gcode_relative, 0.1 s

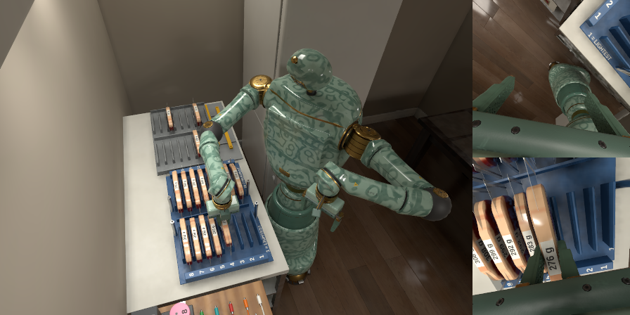R 532 6 131, 0 0 -100, -86 51 0, 22. L 343 275 245, 0 0 -100, 0 -100 0, 110. Base. Camera 940 475 1131, -49 -48 -72, -70 71 0

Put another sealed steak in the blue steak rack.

T1 G91 G1 X0.0 Y0.0 Z0.0 A0.0 B0.0 C0.0 S16.7
